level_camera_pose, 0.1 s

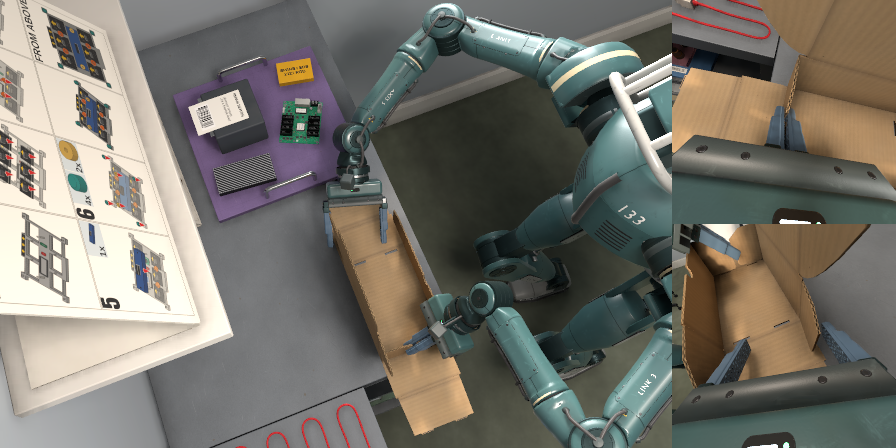R -21 1453 553, 4 55 -83, -99 -7 -9, 100. L 85 1444 324, -64 73 -25, -35 0 94, 3. Base. Camera 2301, -4 93 37, 100 4 0
R495863388504555417401493491100 L521861331436573475465500594003 B500500500

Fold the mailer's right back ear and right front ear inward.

R495866388504555417401493490088 L521861331437573475464501593000
